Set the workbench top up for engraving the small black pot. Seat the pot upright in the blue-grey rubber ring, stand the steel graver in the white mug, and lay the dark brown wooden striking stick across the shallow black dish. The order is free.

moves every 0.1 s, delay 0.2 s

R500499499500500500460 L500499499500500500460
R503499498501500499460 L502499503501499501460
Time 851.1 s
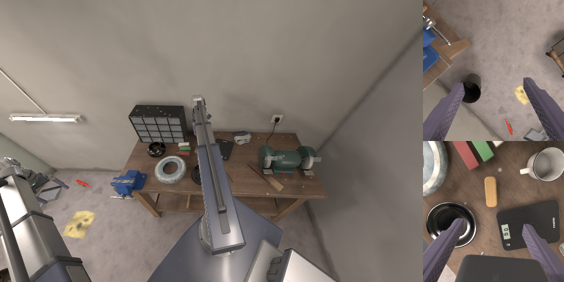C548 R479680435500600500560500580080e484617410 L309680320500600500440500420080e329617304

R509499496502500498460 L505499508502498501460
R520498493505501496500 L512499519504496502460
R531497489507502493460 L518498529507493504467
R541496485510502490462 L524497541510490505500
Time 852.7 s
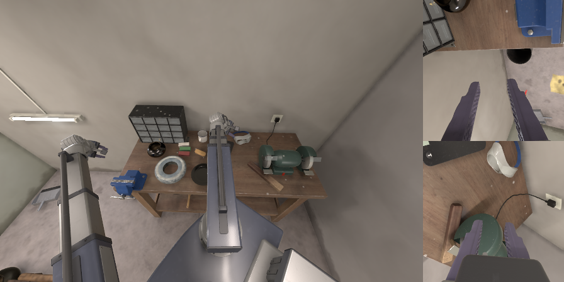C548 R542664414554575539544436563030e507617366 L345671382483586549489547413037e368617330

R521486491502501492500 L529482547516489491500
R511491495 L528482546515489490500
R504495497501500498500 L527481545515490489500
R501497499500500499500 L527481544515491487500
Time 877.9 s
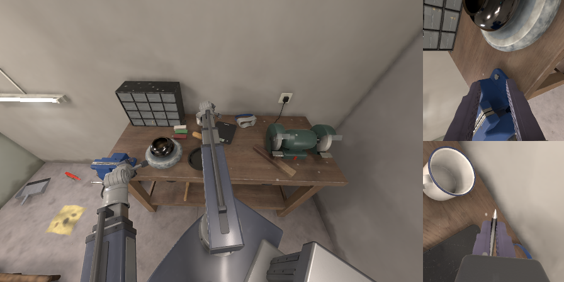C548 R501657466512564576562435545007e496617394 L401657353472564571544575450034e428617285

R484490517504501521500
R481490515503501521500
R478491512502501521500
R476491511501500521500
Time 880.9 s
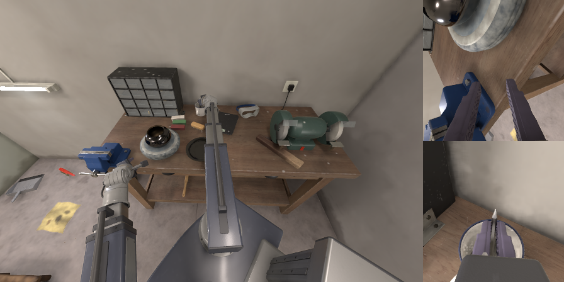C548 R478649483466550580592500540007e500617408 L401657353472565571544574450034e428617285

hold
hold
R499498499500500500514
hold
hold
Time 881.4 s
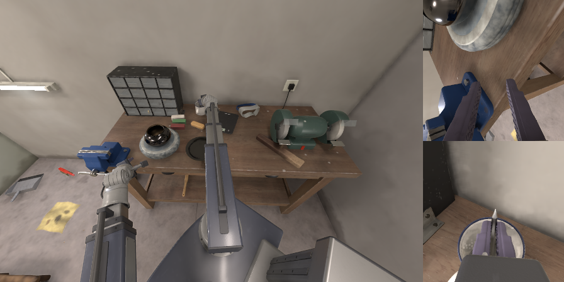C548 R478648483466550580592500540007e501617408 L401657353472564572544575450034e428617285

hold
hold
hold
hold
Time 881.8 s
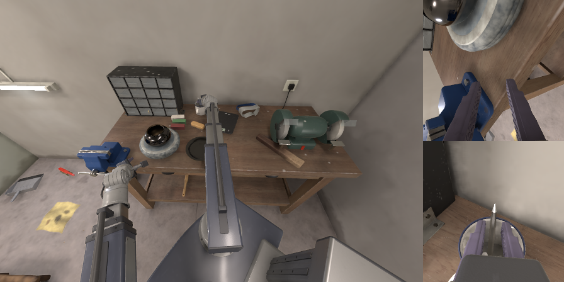C548 R478648483466550580592500540021e501617408 L401657353472564572544575450034e428617285

hold
R500496499 L500497499
R500490499e500491500 L500490499e501491501
R500481499e500483500 L500481499e501483500
R499474499e500477500 L499474499e501477500
R499471499e500475500 L499472499e500475500
R499475499e500476500 L499476499e500476501
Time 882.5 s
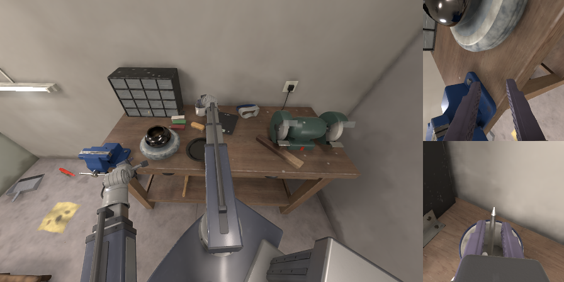C548 R478648483466550580592500540021e501617408 L401657353472564572544575450034e428617285

R500484500e500485501 L500485500e500485501
hold
hold
R499499499 L499500499
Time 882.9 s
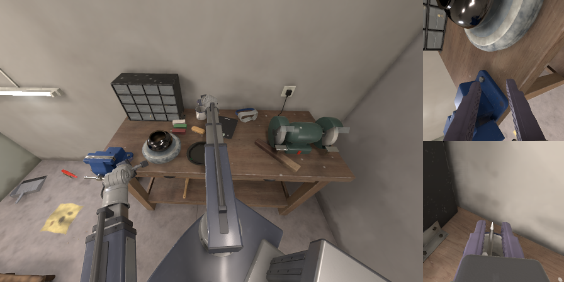C548 R478648483466550580592500540021e501617408 L401657353472564571544575450034e428617285

hold
hold
R499499495501500498540
R499499490501499495540
R499500481502498490540
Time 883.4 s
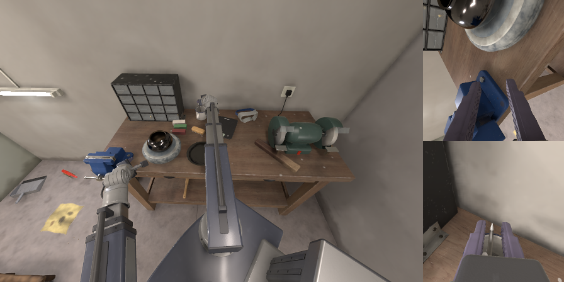C548 R478648483466550580592500540021e501617408 L401657353472564571544575450034e428617285

R500502474503498486540
R499502467504497483540
R499503463504496481535
R499503462503495479500
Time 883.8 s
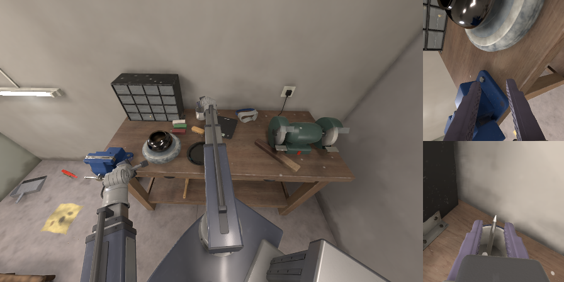C548 R478649477470551580590489541033e499617401 L401657353472564571544575450034e428617285

R501504463503495479500
R504504467502496479500
R508504472501496479500
R513504478500497478500
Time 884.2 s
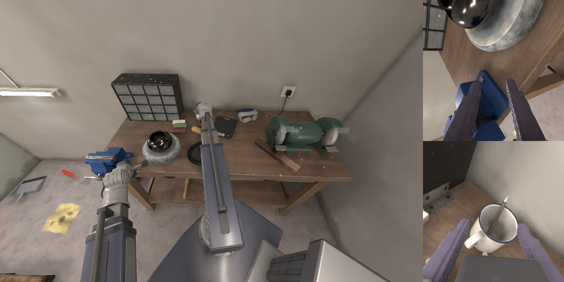C548 R478651463479554582581463545068e494617387 L401657353472564571544575450034e428617285

R517504482500497478500
R521504484499498478500
R522504485497499479500
R524505484496499479500
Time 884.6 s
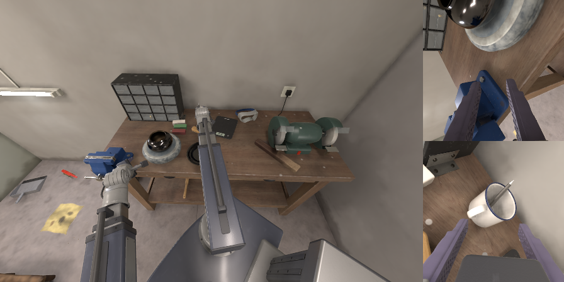C548 R483653453492557582565441548068e492617377 L401657353472564572544575450034e428617285

R525505483495500479500
R527505481493501479500
R528506480492502480500
R531506478490503481500
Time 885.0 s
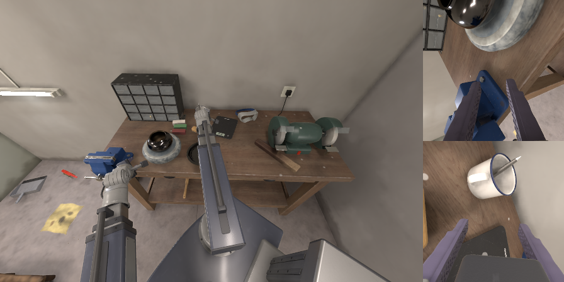C548 R492655447507561579544427552068e492617373 L401657353472564572544575450034e428617285

R533506477489504482500
R534507475488506483500
R535507474487508485500
R537507475485509487500
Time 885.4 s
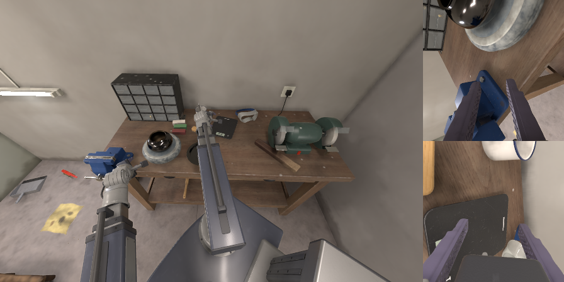C548 R504658439527565571526424560068e492617370 L401657353472564572544575450034e428617285

R539507476485510489500
R541507478484512491500
R543507480484513493500
R543507482484514495500
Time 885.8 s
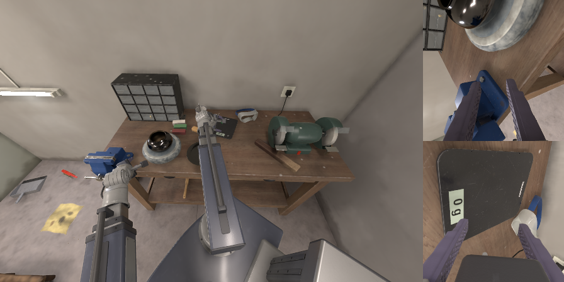C548 R519661430546570554520432571068e494617371 L401657353472564572544575450034e428617285

R544506483484515497500
R542506484484515499500
R542506484484515501500
R541506483484515502500
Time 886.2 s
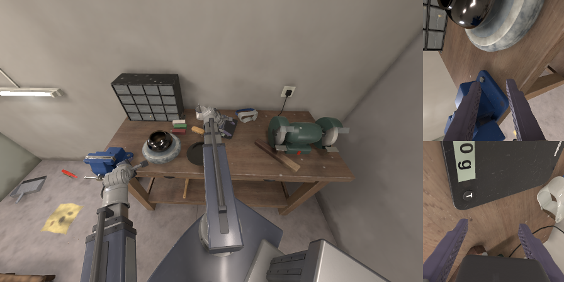C548 R536664422559575528530447579068e501617380 L401657353472564572544575450034e428617285

R541505482485516504500
R540505483486516506500
R539505484487515507500
R540505484487515509500
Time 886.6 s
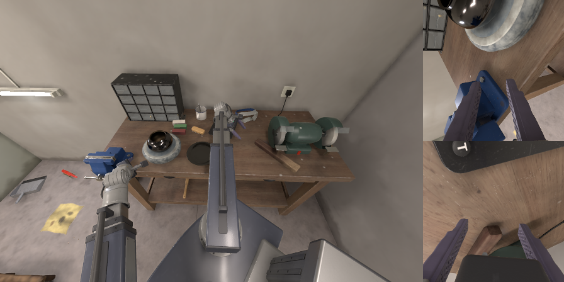C548 R553667416560580499547465581068e514617391 L401657353472564572544575450034e428617285

R539504484489515511500
R536504485491513511500
R530503487493511510500
R522501491495508508500 L499499499
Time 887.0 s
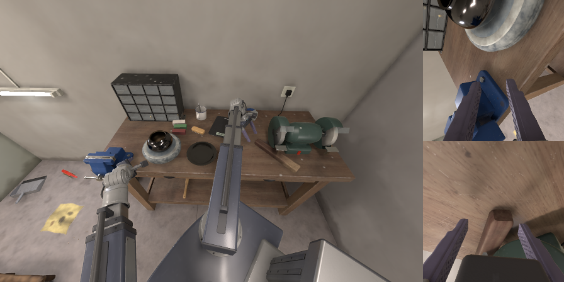C548 R569670410547584474566486573068e534617402 L401657353472564572544575450034e428617285

R514500494497505506500
R507499497
hold
hold
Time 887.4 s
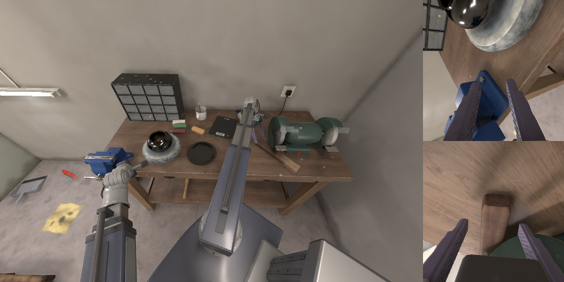C548 R578671406533586462575499566068e549617406 L401657353472564572543575450034e427617285

R499498499
hold
R499501499 L499502499
R499507499e500509500 L499508499e500509501
R499516500e500517500 L499517499e500517501
R499521500e500523500 L499522500e501523501
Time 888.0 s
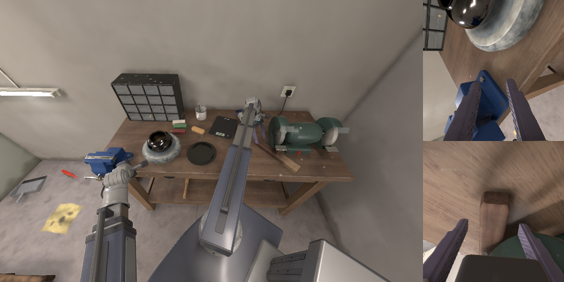C548 R579671406533587462576500565068e551617406 L401657353472564572544575450034e428617285

R499520500e500522500 L499521500e501522501
R499513499e500514500 L499513500e501514500
hold
hold
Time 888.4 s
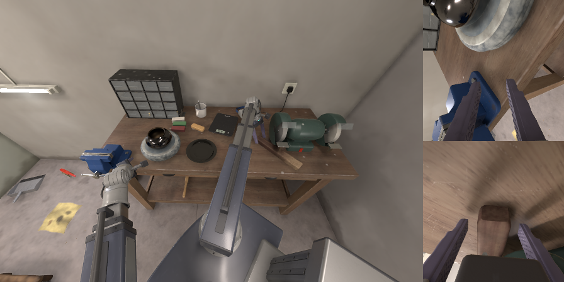C548 R579671406533587462576500565068e551617406 L401657353472564571544575450034e427617285

hold
L500499499
hold
R500498499500500500460
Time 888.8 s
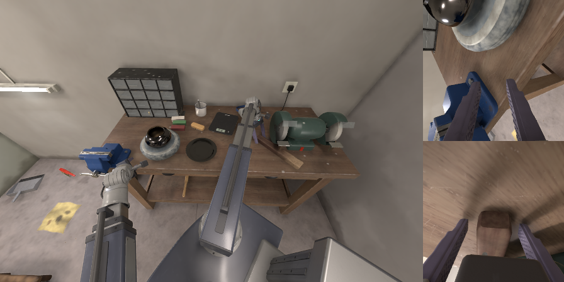C548 R579671406533587462576500565068e550617406 L401657353472564572543575450034e428617285

R500498499500501500460
R499498499500500500460
R496498498
R492498496500498500460
R486498492500497500460
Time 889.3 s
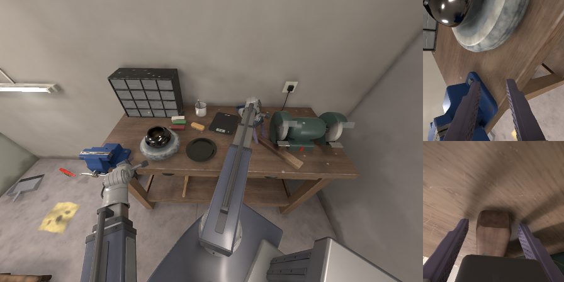C548 R579671406533587462576500565062e551617406 L401657353472564572543575450034e428617285

R480498489501495500460
R474498485501493500490
R469498483500492500490
R466498481500492500490
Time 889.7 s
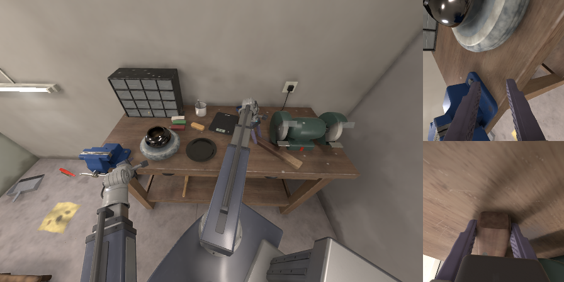C548 R574671403535587464572500569042e546617402 L401657353472564572543575450034e428617285

R466498482500492500500
R467498482500492500500
R467499482500492500500
R467499482500491500500
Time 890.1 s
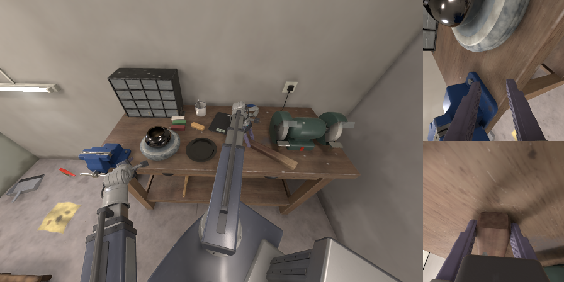C548 R561671396540586469563499578042e533617392 L401657353472564572543575450034e428617285

R467499482500490500500
R468499483500490500500
R469499483500490500500
R471499484500491500500
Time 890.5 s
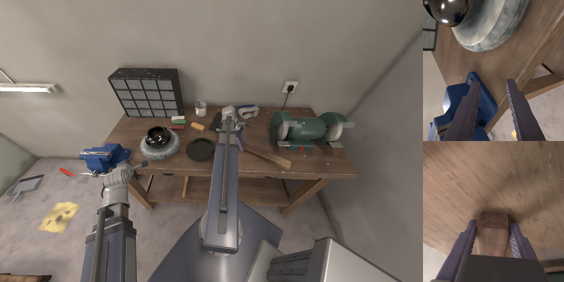C548 R549671389543587475552499586042e520617382 L401657353472564572543575450034e428617285

R475499486500492500500
R482499491500495500500
R489499494499497500500
R494499497
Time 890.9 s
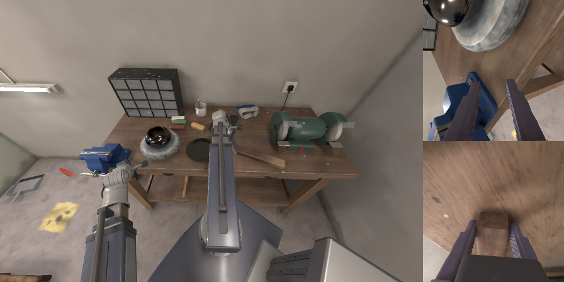C548 R538671384546587480541499591042e510617372 L401657353472564572544575450034e428617285

R498499499500499500500
hold
hold
hold
hold
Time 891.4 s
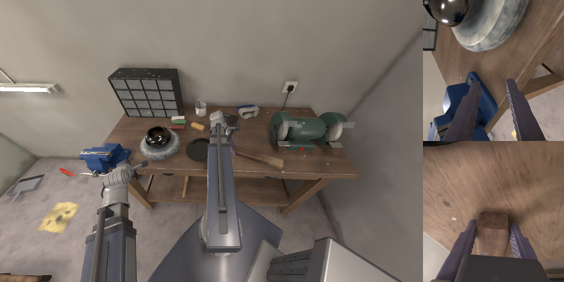C548 R536671383546587481539500592042e507617370 L401657353472564572544575450034e428617285

hold
hold
hold
R500499500500500500530
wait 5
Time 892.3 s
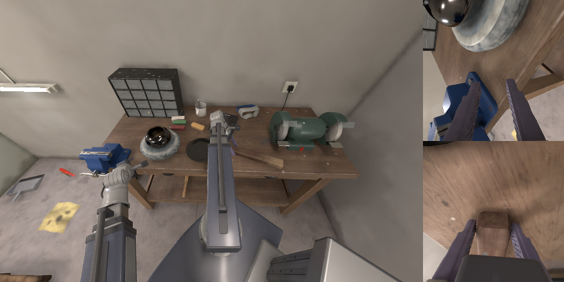C548 R537671383546587480539500592051e508617370 L401657353472564572544575450034e428617285

R499499500
hold
R502498498500500499500
R507496496499499498500
R517492492498499495500
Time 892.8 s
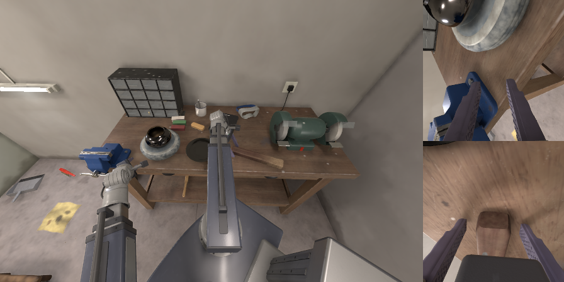C548 R536671383546587481539500592072e508617370 L401657353472564572544575450034e428617285

R527488488497499492500
R538483484496500488500
R545478481494499486500
R546476480494499485500
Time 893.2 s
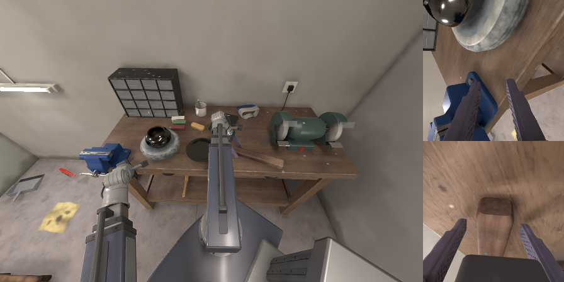C548 R543669381552583479538500592072e510617368 L401657353472564572544575450034e428617285

R542477482494499486500
R533480485496500489500
R523485490497500492500
R513490494498500495500
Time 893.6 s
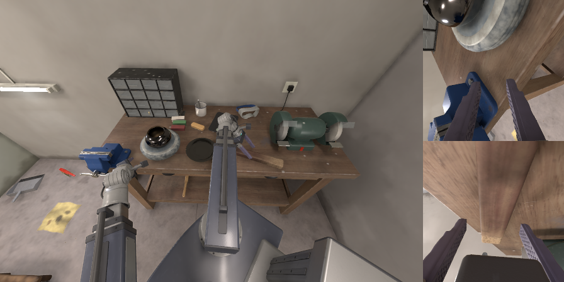C548 R560661374566570474537500593072e516617365 L401657353472564572543575450034e428617285

hold
hold
hold
L499500499
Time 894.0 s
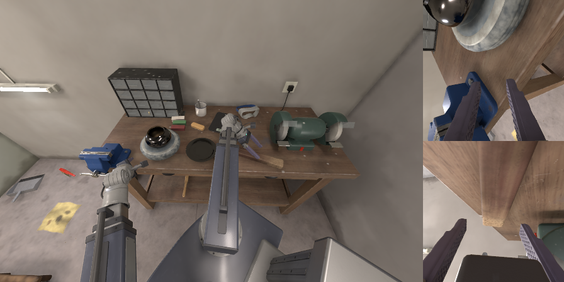C548 R567657371571564472537500593072e519617364 L401657353472564572543575450034e428617285

R499504500e500505500 L499505499e500505500
R499512499e500513500 L499513500e500513500
R499521499e501521499 L499522500e500521501
R499526499e501524499 L499527500e500524502
R500527500e501525500 L500527499e500525501
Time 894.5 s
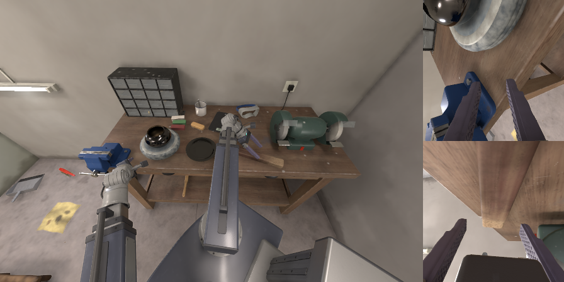C548 R567657371571564472537500593072e519617364 L401657353472564571544575450034e428617285

R500523500e500524500 L500523499e501524499
R500515500e500517501 L500515499e501517499
hold
hold
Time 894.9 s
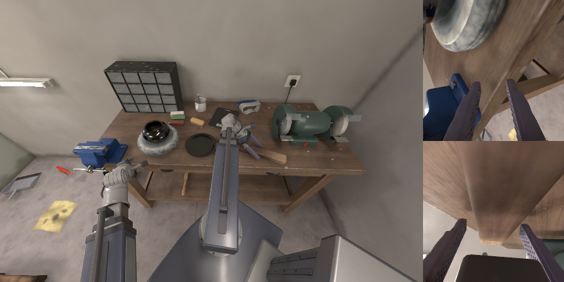C548 R567657371571565472537500593072e519617364 L401657353472564571544575450034e428617285

hold
hold
hold
R499499499500500500460
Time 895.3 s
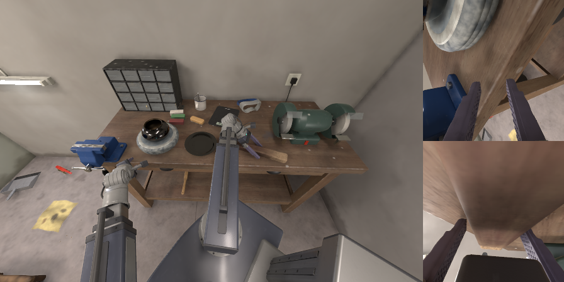C548 R567657371571564472537500593072e519617364 L401657353472564572544575450034e428617285

R499499499500500500460
R499499499500500500460
hold
R499499500500500500460
R499499500500500500460
R499499499500500500460
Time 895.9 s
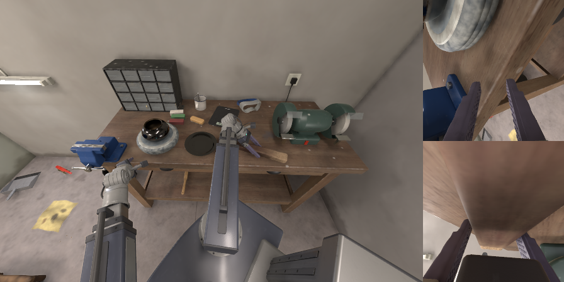C548 R567657371571564472537500593053e519617363 L401657353472564572544575450034e428617285

R499499499500500500490
R499499499500500500490
R499499499500500500490
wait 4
R499496499 L499497500
R499489499e500491500 L499490500e500491501
R500480500e500482500 L499481499e500482500
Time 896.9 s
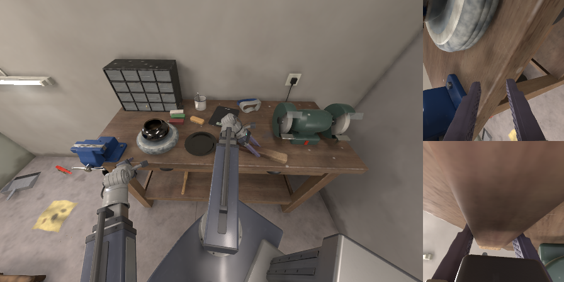C548 R567657371571564472537500593047e519617363 L401657353472564572544575450034e428617285

R500474500e500477500 L499475499e501477499
R499472500e499475500 L499474499e500475500
R499476499e499479500 L499478500e500479501
R499485499e499487499 L499486499e500487500
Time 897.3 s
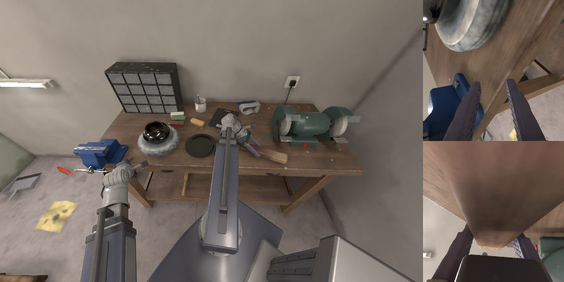C548 R567657371571564472537500593047e519617363 L401657353472564572544575450034e428617285

hold
L500500499
hold
R499498500
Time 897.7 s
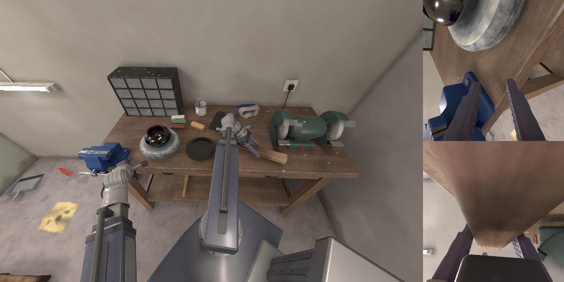C548 R567657371571565472537500593047e519617363 L401657353472564571544575450034e428617285

hold
R497498499
R493498498500498500500
R486498497500494500500
R475498499500490500500
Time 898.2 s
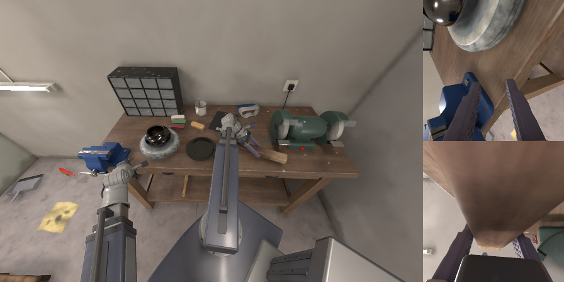C548 R566657371571564472537500593047e519617363 L401657353472564571544575450034e428617285

R464498503500487500500
R455498512500484500500
R450499519500482500500
R445499523500481500500
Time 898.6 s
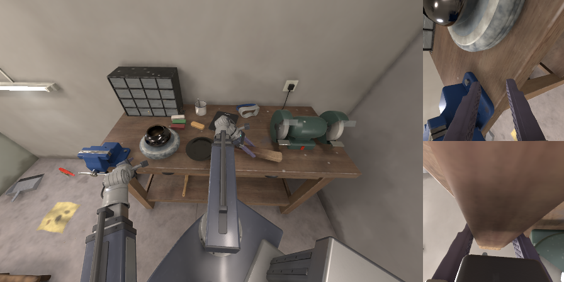C548 R558657371574564480526500597047e511617358 L401657353472564571544575450034e428617285

R443499522500482500500
R441499520500482500500
R441499517500481500500
R440499513500481500500
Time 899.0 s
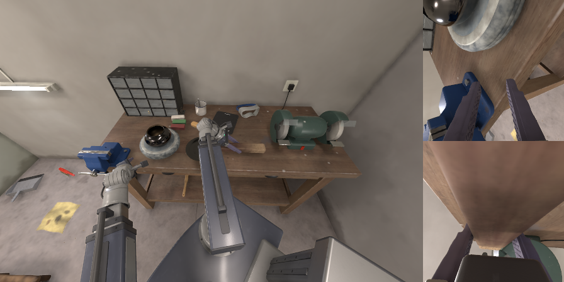C548 R537657379577564499501500600047e494617355 L401657353472564571544575450034e428617285

R440499510500482500500
R438500509500482501500
R440500508500483501500
R446499507500485500500
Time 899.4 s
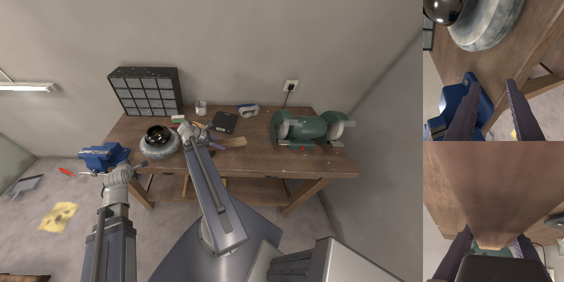C548 R514657384575564518476500597047e477617350 L401657353472564571544575450034e428617285

R455499506500488500500
R468499505500492500500
R480499503500495501500
R491499501
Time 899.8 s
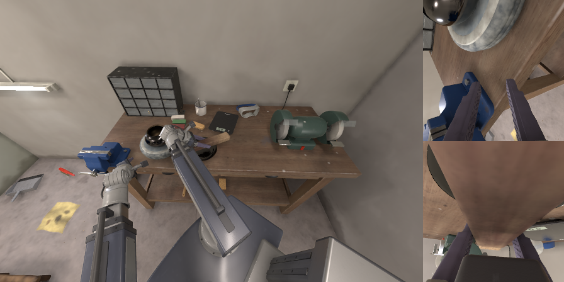C548 R493657387570564533457500590047e464617345 L401657353472564571544575450034e428617285

R497499500500499500500
hold
hold
hold
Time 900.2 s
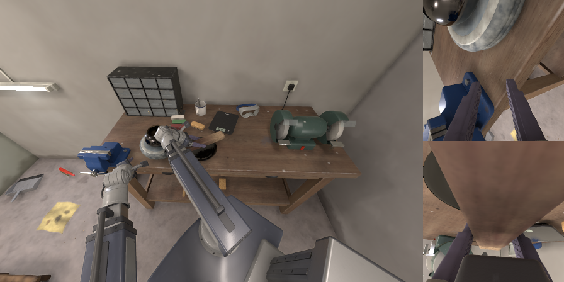C548 R488657388568564536453500588047e460617345 L401657353472564571544575450034e428617285

R499502499e500504499 L499503500e500504500
R499509499e500511499 L499510500e500511500
R499516499e500518499 L500517500e500518500
R500518499e501520499 L500519499e501520500
R500514499e501516499 L500515499e501516500
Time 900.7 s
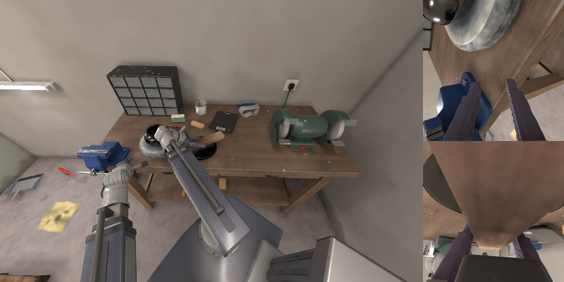C548 R488657388568564536453500588047e460616345 L401657353472564571544575450034e428616285

hold
hold
hold
R500499500
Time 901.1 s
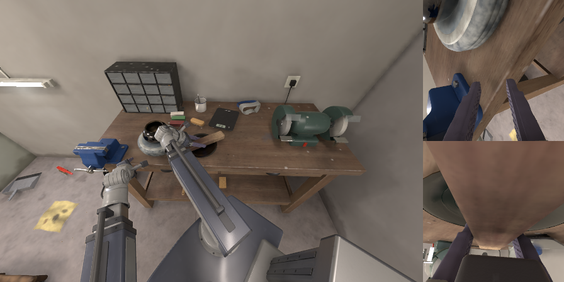C548 R488657388568564536453500588047e460617345 L401657353472564571544575450034e428617285

hold
R500499500500500500522
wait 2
R499500499
R499500499
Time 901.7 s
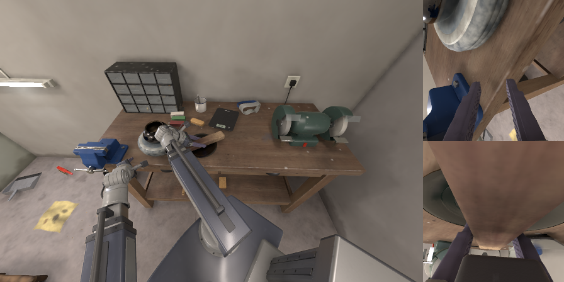C548 R488657388568564536453500588052e460617345 L401657353472564571544575450034e428617285

hold
hold
hold
R500498500 L500499500
R500493500e500495499 L500494500e500495500
